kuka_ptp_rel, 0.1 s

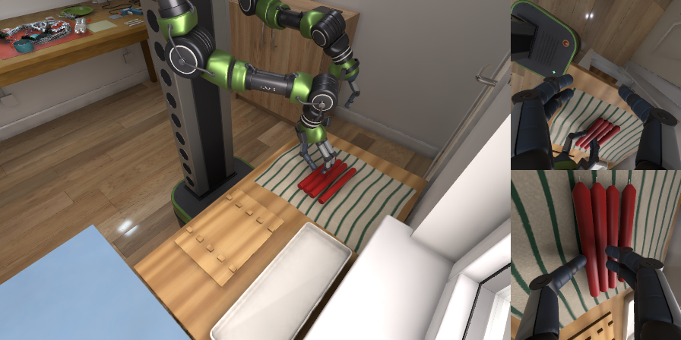R joints -31 6 79 7 -96 32, 475 -8 34, 45 -1 -89, 89 -2 45, 27, tips 0 -23 146, 12 22 147, -12 22 146. L joints -10 -24 119 -25 -64 -139, 369 215 112, 0 0 -100, 89 45 0, 66, tips 0 42 145, 12 -40 146, -12 -40 146. Torso joints 718. Base. Camera 733 -570 626, -47 51 -72, 72 69 2

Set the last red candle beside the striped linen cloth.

R: PTP_REL {A1 0.14, A2 0.40, A3 -0.33, A4 -0.03, A5 -0.08, A6 -0.13}
R: GRIP(27.1)
L: GRIP(66.2)
